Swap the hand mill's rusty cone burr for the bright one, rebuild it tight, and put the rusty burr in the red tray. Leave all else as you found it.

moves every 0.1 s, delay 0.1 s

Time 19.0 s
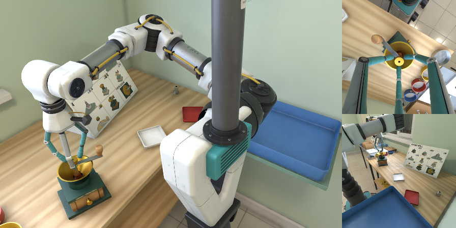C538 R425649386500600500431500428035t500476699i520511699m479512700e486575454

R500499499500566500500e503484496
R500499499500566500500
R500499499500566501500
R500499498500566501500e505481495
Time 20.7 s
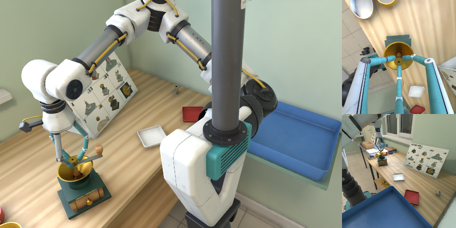C538 R425649386500600500497500600022t500482698i514508698m485509699e490554446

R501499498500440500500e496521511
R500499498500435500500t500510497i487492495m515491494
R500499498500434500500t500511497i485491494m517489494
R501499499500434500500t500513496i483490493m519488492e496520508
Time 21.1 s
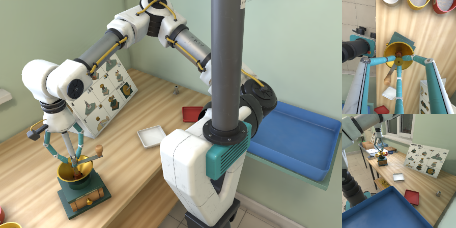C538 R425649385500600500437500578022t500482698i514509699m485509699e489560450

R501499499500434500500t500514496i482489493m520488492
R501499499501434500500
R500499499501434500500e495519504
R500499499501434500500
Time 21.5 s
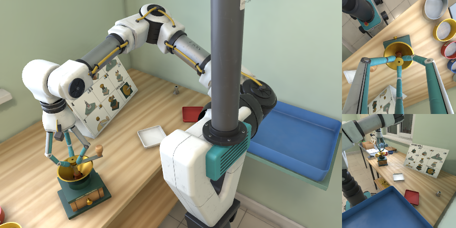C538 R426649385499600500400499496021t500483698i514509698m486510699e488569453

R500499499500434500500
R500499499500434499500e498517505
R500499499501434500500
R500499499501434500500
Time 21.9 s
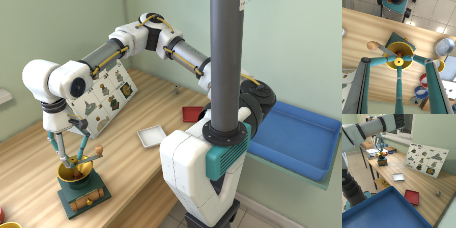C538 R426649385500600499428499431021t500483698i514509698m486510699e487574454

R500499499501434500500e497515502
R500499499500434500500
R500499498500434500500t500513496m519486492
R500499499500434500500e498512501
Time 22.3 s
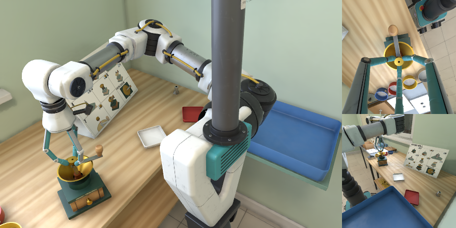C538 R426649385500600500503500400021t500482698i514509699m486510699e486579455

R499499498501434500500t500511496i485491494m516488493
R500499498501434500500t500512496i484490493m518488492
R500500498501433500500t500513496i482489493m520487492
R499499499500433500500m519488492e499510501
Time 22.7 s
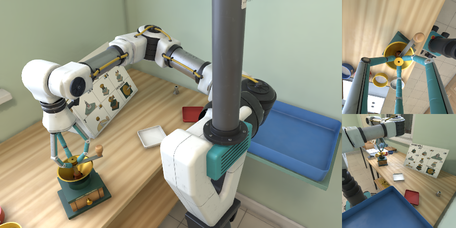C538 R426649385500600500575500434022t500482698i514508698m485509699e485584455

R499499498500434500500t500509498i489493496m513491495
R500499498500434500500t500507498i491494497m511493496
R500500498500434500500t500502499i497498499m504497499
R500500498500441500500t500499500i500500499m499500500
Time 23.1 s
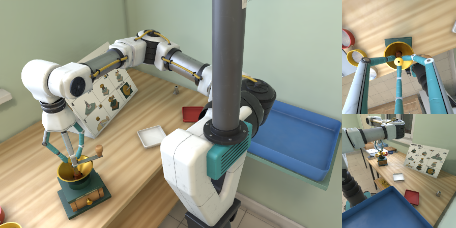C538 R426649386500600500599500512022t500482699i514509699m485509699e484588455

R500500498500480500500t500499500i501500500e500502501
R500500498500524500500t500498500i501500500m499501500
R500499499500554500500t500498500i501500500m498502500
R500499499500563500500t500498500i501501500
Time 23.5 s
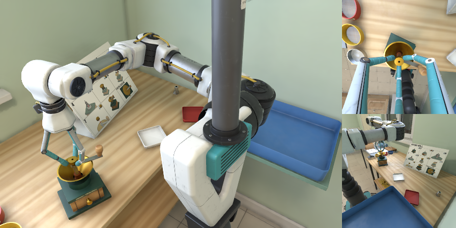C538 R426649385500600500590500543026t500480699i517510699m484510699e484589455

R500499499500565500500t500501500e503489501
R500499498500566500500t500501500
R500499499501567500500t500499500i502501500m498501500
R500499498500566500500
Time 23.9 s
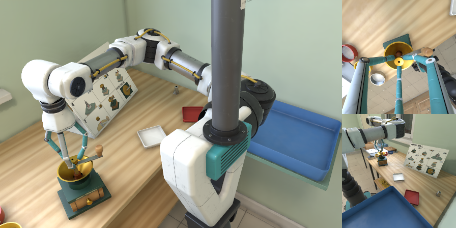C538 R425649385500600500594500465029t500479698i517511699m482511699e485585455

R500499499500566500500i502501500e503488500
R500499499500566500500t500499501
R501499499500566500500t500499501m499500500
R500499498500566500500
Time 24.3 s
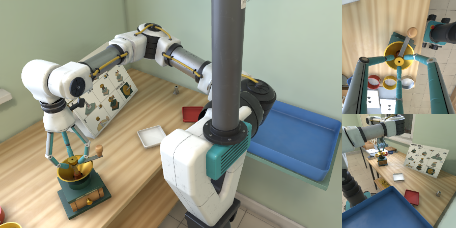C538 R425649386500600500537500407033t500477699i520512699m480512699e485581455

R500499499500566500500i501500500e503486499
R500500499500566500500
R500499498500566500500
R500499498500566500500e503484497
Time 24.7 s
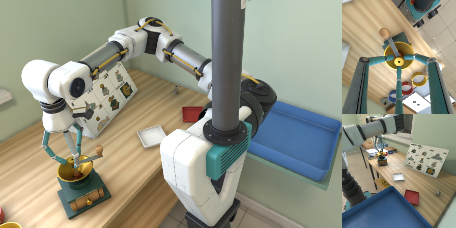C538 R425649386500600500456500410035t500477700i520512699m479512699e486576454

R500499498500566500500
R500499499500566500500
R500499499500566500500
R500499499500566500500e505483496
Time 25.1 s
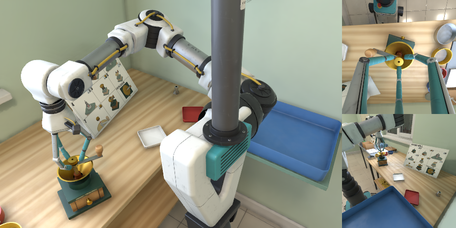C538 R425649385500600500404500472035t500477700i521512699m479512699e487570453

R500499499500566500500
R501499498500566501500
R501500499500566501500e505481494
R500499499500566501500t500503500i499499500m502499500
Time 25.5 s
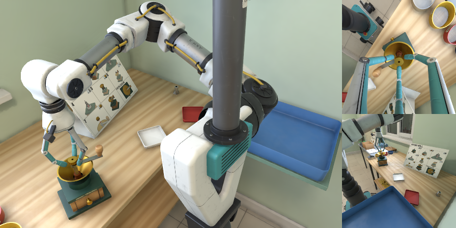C538 R426649385500600500420500561035t500477700i521512699m479512699e489562450

R500499499500566500500t500505500i497498500m504498500
R500499498500563500500t500505500e504480490
R500499499500543500500t500504500i497498500m504498500
R500499499500521500500t500501500i497498501m503498501
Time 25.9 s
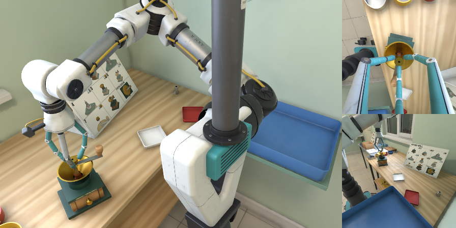C538 R426649385500600500480500598028t500481700i518510699m483510699e490556448

Rt500504499i497499499m503498499
Rt500510496i490495496m510493495
Rt500516494i483491493m518489492
R500499498500496500500t500517494i482490493m519488492
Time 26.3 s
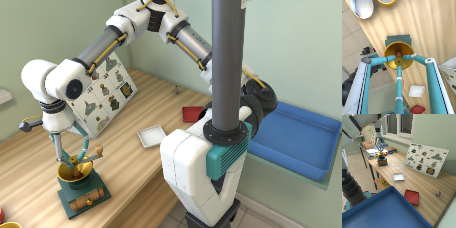C538 R426649386500600500498500600023t500482699i516509699m485510699e490554447

R500498499500477500500
R500498499500455501500
R500498499500440501500t500515495i483489493m518487492e497520511
R500498499500436500500i484489493
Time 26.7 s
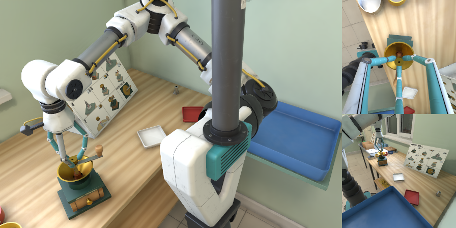C538 R426649385500600500473500596022t500483699i515509698m485510699e490557448

R500498499500435500500
R500498499500434500500e497521509
R500498499500434500500
R500498498501434500500
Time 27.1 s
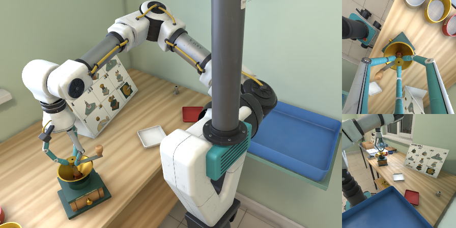C538 R426649385500600499407500537022t500483699i515509698m485509699e488566452

R500498498501434500500e496519505
R500498498501433500500
R500498499500434500500e498514504
R500498499500434500500i485488493m519488492
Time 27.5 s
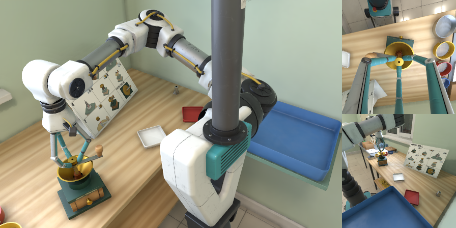C538 R426649385500600500406500466022t500483699i514509698m485509699e487572453

R500498499500434500500
R500498498501434500500
R500498498501434500500e497513501
R500498498501434500500
